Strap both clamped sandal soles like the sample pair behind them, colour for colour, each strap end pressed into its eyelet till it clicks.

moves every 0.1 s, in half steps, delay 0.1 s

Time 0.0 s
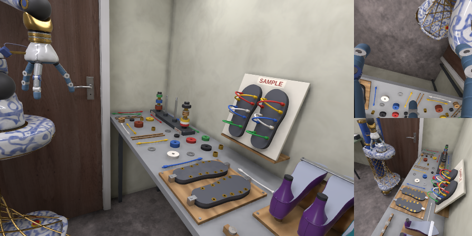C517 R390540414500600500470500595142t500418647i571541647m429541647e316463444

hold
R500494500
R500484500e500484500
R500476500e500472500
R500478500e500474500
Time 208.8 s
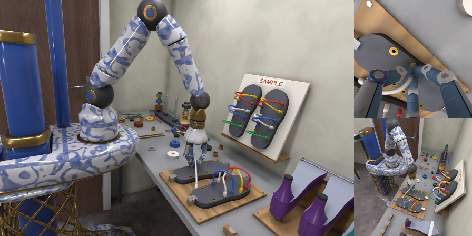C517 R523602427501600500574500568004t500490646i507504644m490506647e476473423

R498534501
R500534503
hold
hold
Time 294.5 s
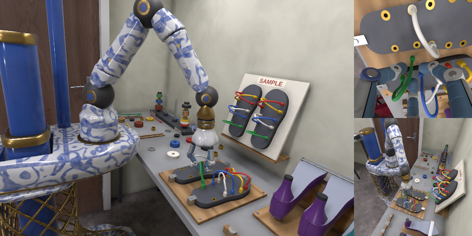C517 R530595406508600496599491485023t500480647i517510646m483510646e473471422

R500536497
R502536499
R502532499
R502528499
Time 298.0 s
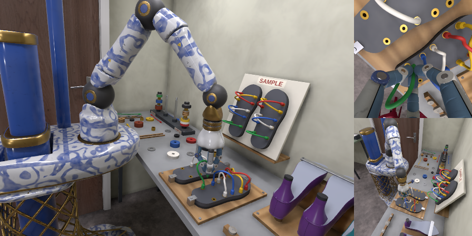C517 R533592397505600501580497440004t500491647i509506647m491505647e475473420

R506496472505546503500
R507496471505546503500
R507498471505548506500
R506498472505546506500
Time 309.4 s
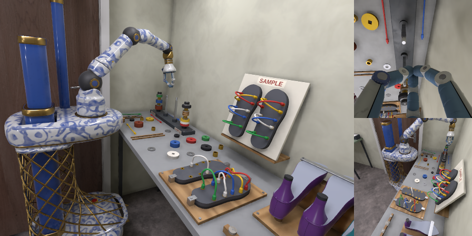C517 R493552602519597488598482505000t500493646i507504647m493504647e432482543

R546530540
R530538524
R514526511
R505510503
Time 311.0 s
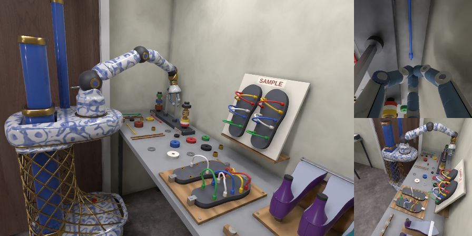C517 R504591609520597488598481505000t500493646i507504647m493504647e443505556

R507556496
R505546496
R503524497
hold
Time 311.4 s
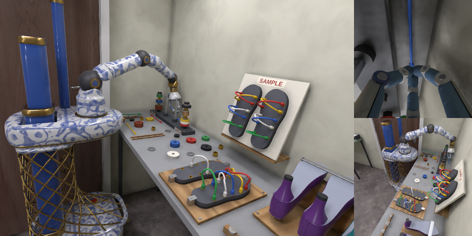C517 R505602608520597488598480505000t500493646i507504647m493504647e445510557

R500500500
Re506500495
hold
hold
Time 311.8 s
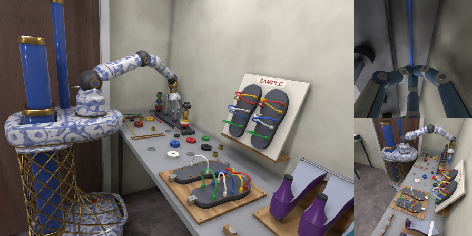C517 R505603609520597488598480505000t500493646i507504647m493504647e446510557

R502508499
R503518497
R504526499i494498497
R503526497
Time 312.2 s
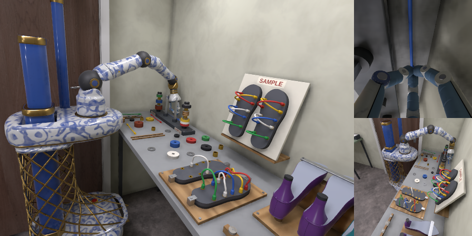C517 R506605608520597488598480505000t500493646i506504647m493504647e446511557

R503524497
R503518497
R502512499
R500504500
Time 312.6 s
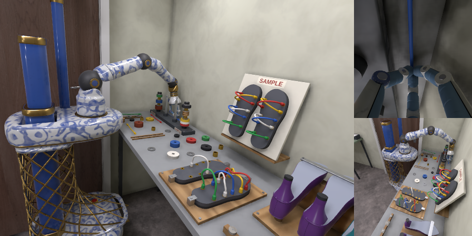C517 R506610608520597488598480505000t500493646i506504647m493504647e447514558

hold
hold
R498502501
R498506501501500502500
R498510501
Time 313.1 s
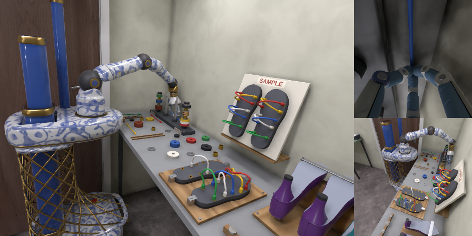C517 R506610608520597488598480505000t500493646i506504647m493504647e447515558

R500510500
R500512500t500508496i489494494m510494494
R500512500t500522486i473485478m526485479
R500498500t500532475i462478459m537479460
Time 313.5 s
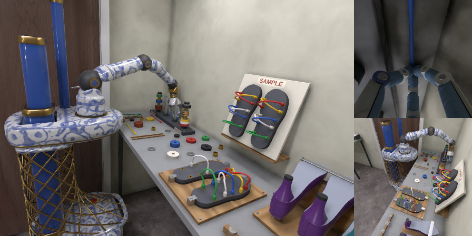C517 R506612608520597489598481505000t500494646i506504647m494504646e448516558

Rt500534472i460477454m539477456
Ri461477455
hold
Rt500533473i461476455
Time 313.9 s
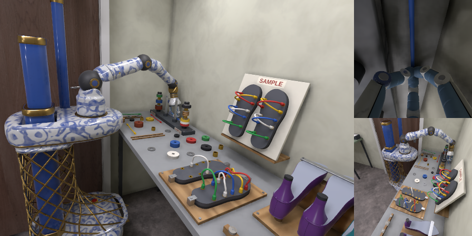C517 R506612608520597489598481505000t500496645i504504646m495504646e448516558

hold
hold
hold
R500502500498500501500
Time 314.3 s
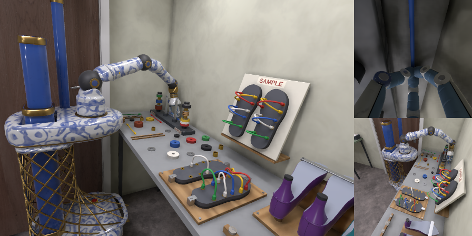C517 R506612608520597489598481505000t500496645i504504646m495504646e448516558

R500504497
R509504485
R517502468
R524502457
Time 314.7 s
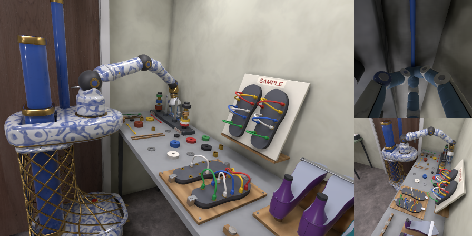C517 R507612606519597488598481505000t500496645i505504646m495504646e448516558

R527502454
R533504442
R541502427
R548502417499502498500
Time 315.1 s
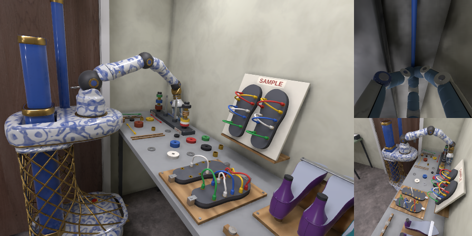C517 R513612596519597488598481505000t500496645i505504646m495504646e451512553

R551504414
R548502414
R550504410
R550504413497500500500
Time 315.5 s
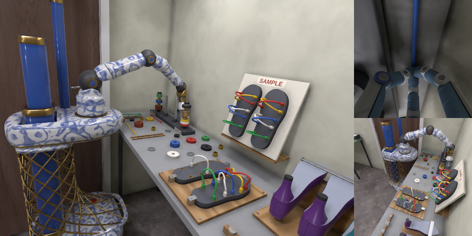C517 R523612579520597488598481505000t500496645i505504646m495504646e456509544

R550502415495500497500
R543502429489502493500
R531504446485502491500
R517502470488502492500
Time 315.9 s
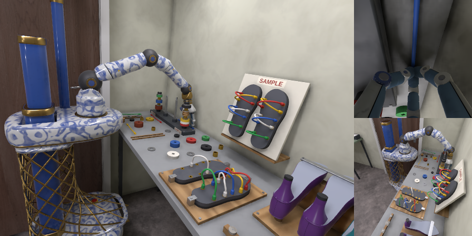C517 R532612563522596483597478505000t500496645i505504646m495504646e459508537

R507502486
hold
hold
R500502500498500501500
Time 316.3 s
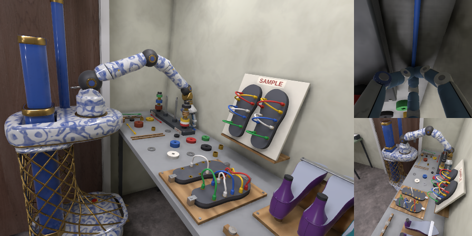C517 R533612560525595480597476506000t500496645i505504646m495504646e459508538

hold
hold
R498484501
R495462504t500527480i466479466m534479467
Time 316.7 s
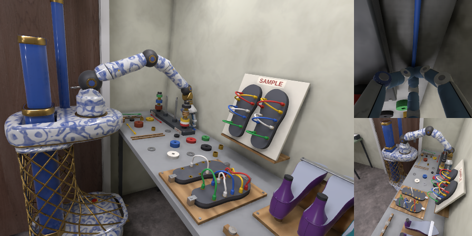C517 R533612560524595479597476506000t500496645i505504646m495504646e459509538

R492436509t500512492i483488486m518489487
R488420510t500497500i500498499m500499499
R488404510t500495501i504501500m497501500
R486398509i503501500m497501500
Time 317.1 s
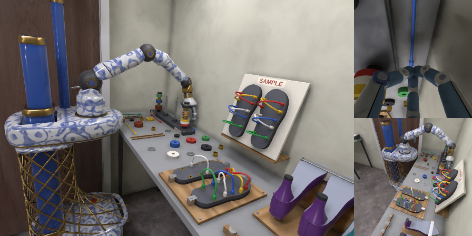C517 R531598562525595479597476506000t500493646i506504646m493504646e456501537

R486394511
R486398511
R488404510
R488412510
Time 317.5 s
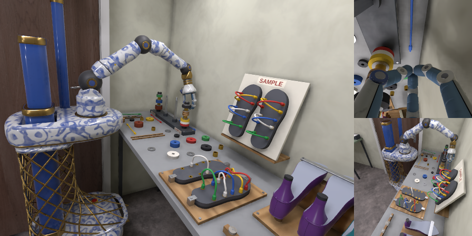C517 R528577564525595479597476506003t500491646i509505646m491505646e449492535

R491430508
R492446506
R497468503
hold
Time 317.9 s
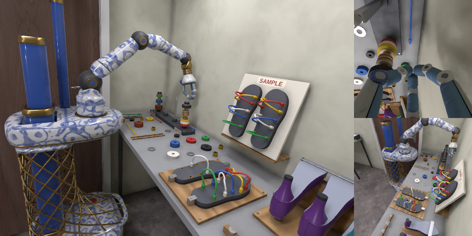C517 R526563566525595479597476506004t500491646i509505646m491505646e445487534

R500500500
hold
R498496501t500502500i498499500m502499500
R493480516t500505500i496498500m504498500
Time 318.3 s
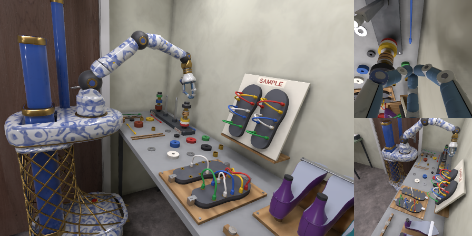C517 R526562566524595479597476506004t500491646i509505646m491505646e445487534

R481460534500498500500
R469452554503494503500t500504500i496497500m504498500
R464454566504490507500t500504498i494496497m505497497
R465478568506488511500t500505497m506496496
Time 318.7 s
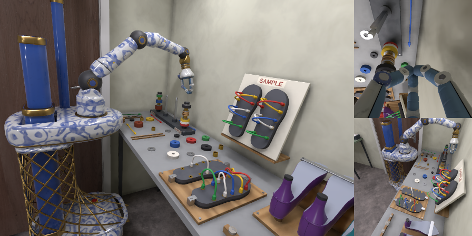C517 R522555574524595481597477508000t500493648i507504648m493504648e443486536

R468504562507486512500t500506497i493496496m506496496
R479528541506488511500
R491538520504492507500i494496497
R498528507503496503500
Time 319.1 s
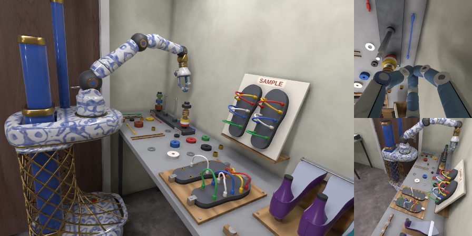C517 R516556585518597486597484516000t500493647i506504647m493504647e444489540

R501510502
hold
Rt500505497m506497497
R500504500i494497496
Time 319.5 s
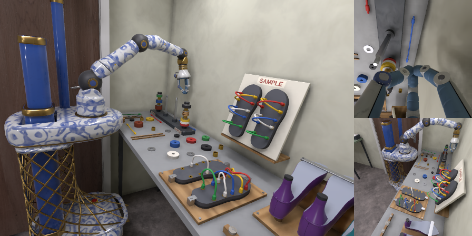C517 R516559585518598487597485517000t500493647i506504648m493504647e445490540

R500522500
R503544500e512510498
R504564499
R506576498t500504498
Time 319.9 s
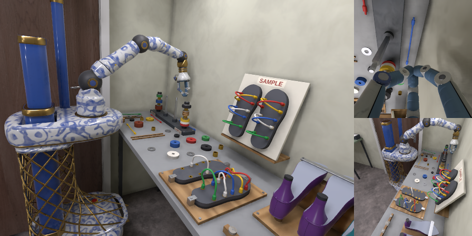C517 R517565585518598487597485517000t500494647i506504647m493504647e445491540

R505582496i495497497
R506584495
R508586494
R509584495
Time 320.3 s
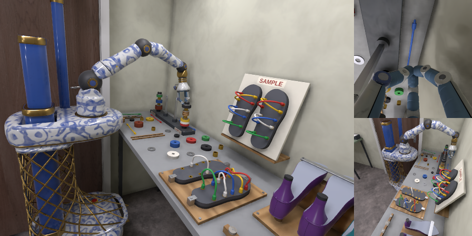C517 R518582585517598487597485517000t500493647i506505647m493504647e449495541

R507576496
R505568496
R503558495500498500500m505497497
R503546497
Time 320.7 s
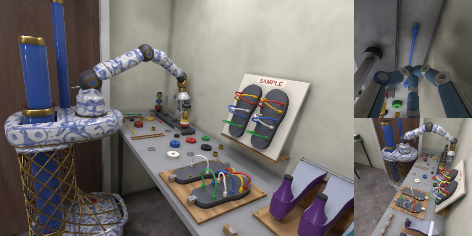C517 R519598584517598487597485517000t500493647i506505647m493504647e452502543

R503524497
R502508499
hold
hold
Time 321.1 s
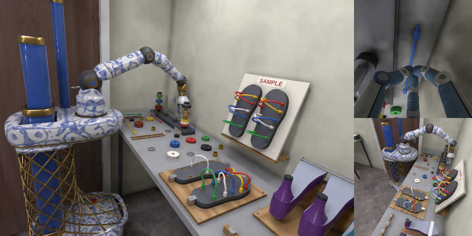C517 R520603583517598487597485518000t500493647i506505647m493504647e454505544

R500508500
R502520499
R502526499
R503526497500502500500
R500524497
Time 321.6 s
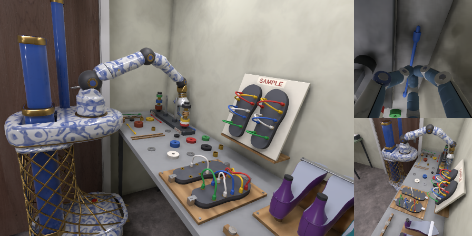C517 R520606583517598487597485518000t500493647i506505647m493504647e454507545

R502520499
hold
Rm505498497
R499500498t500503498
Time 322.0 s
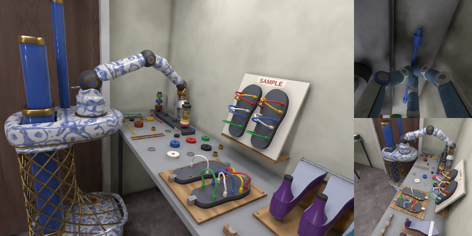C517 R520610583517598487597485517000t500493647i506505647m493504647e455509545

hold
hold
R502504499
R502508499
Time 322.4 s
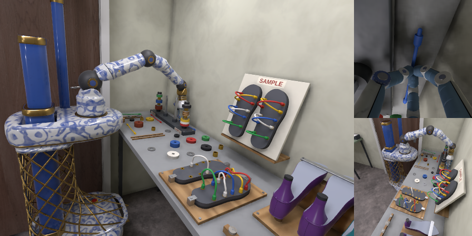C517 R520610583517598487597485517000t500493647i506504647m493504647e455509545

R502512499501498502500
R500512500
R500512500t500504498m505497498
R500500500t500517491i479488485m520488486
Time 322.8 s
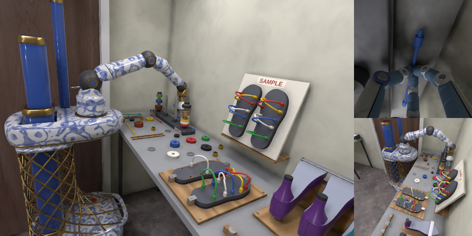C517 R521612583517598488597485517000t500493646i506504647m493504646e456510545

R500498500500500500500t500529479i466480467m534481468
R500500500t500534471i460477454m540477455
Rt500533472
Rt500533473i461476455m539477456
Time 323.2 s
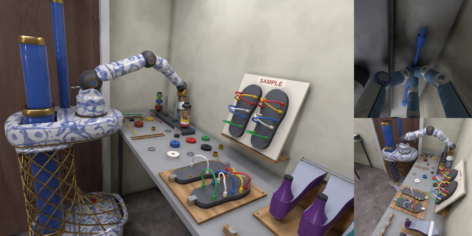C517 R521612583517598488597485518000t500496645i504504646m495504646e456510545

hold
hold
hold
R497502500
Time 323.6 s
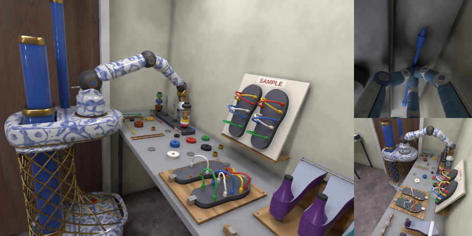C517 R521612583517598488597485518000t500496645i504504646m495504646e456510545

R496504501499502498500
R504506492496502495500
R515504477490502490500
R525504464487500490500
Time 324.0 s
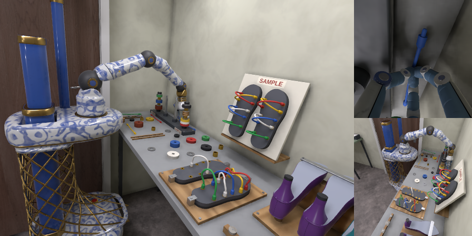C517 R520612582518597487597484517000t500496645i504504646m495504646e455510546

R527504460489500493500
R534502447493500495500
R543504429
R541504427
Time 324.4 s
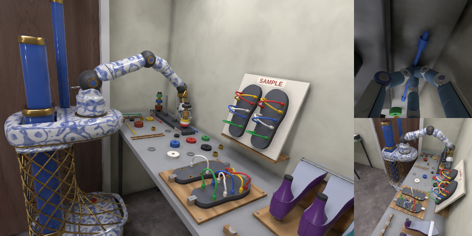C517 R526612574524595480596480518000t500496645i504504646m495504646e455510546

R533502439
R522502461
R510504481
hold
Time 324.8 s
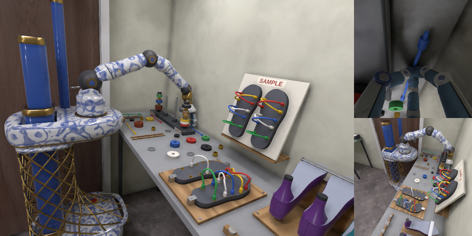C517 R533612562524595480596480518000t500496645i504504646m495504646e459509540

hold
hold
R497484500t500532474i462476457m539477458
R496464501t500523483i470481471m530482472
R492436506t500507495i489492491m512492491
